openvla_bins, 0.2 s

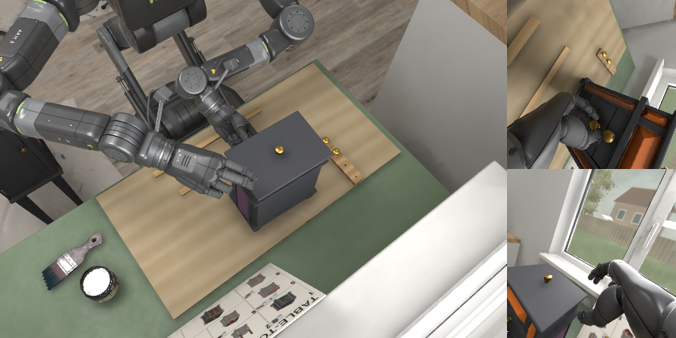R -34 15 876, 60 33 73, 71 20 -67, 60, tips 15 9 125, 24 84 125, 7 84 126, -10 40 66, -22 39 59. L 8 -47 1076, 52 75 -41, -43 -19 -88, 15, tips 14 -31 125, 24 -60 126, 6 -60 126, -10 -43 55, -22 -42 51. Base. Camera 1887, 1 -43 -90

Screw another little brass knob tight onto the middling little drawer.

128 128 128 128 128 128 160 128 128 128 128 128 128 128 128 128 128 128 128 128 128 128 128 127 128 86 68 156 48 128 131 128 128 126 128 128 126 128 128 128 128 128 128 128 128 128 128
